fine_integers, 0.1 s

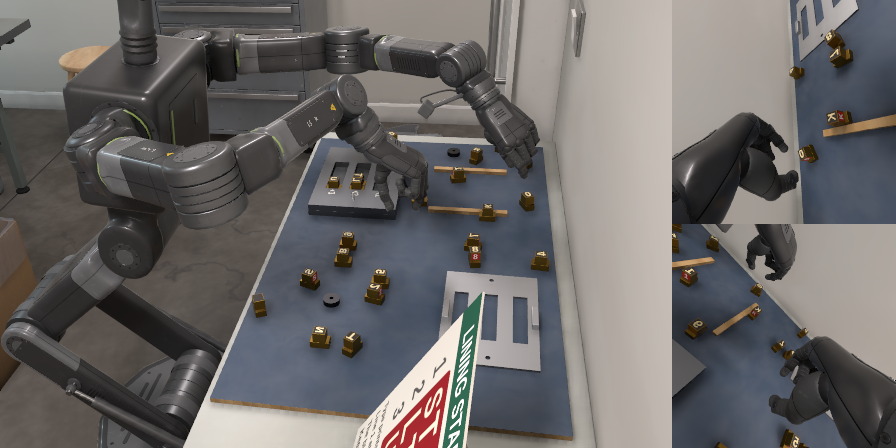R 525 -123 988, 0 -5 -100, 99 15 -1, 17, tips 15 24 124, 15 69 126, 7 44 74, -10 40 66, -22 40 60. L 721 55 971, 37 23 -90, -52 86 1, 16, tips 15 -25 124, 16 -69 125, 6 -43 74, -10 -41 66, -21 -39 60. Base. Camera 639 -1217 1670, -18 82 -55, 98 18 -5
52492,-12283,98755,20273,23533,-603,1714,1525,2430,12423,1531,6919,12563,659,4369,7374,-975,4016,6612,-2180,3951,5960,72134,5496,97141,-7216,26074,1773,1597,1483,-2512,12378,1552,-6914,12521,585,-4304,7366,-987,-4065,6593,-2102,-3881,5971,0,0,0

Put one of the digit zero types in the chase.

54504,-14476,98728,20194,23982,-53,1699,1537,2410,12424,1517,6820,12555,653,4384,7316,-979,4013,6590,-2166,3952,5967,74483,4408,94844,-5606,25720,1509,1620,1511,-2529,12376,1538,-6900,12516,573,-4308,7381,-993,-4098,6543,-2160,-3865,5967,2,-5,2
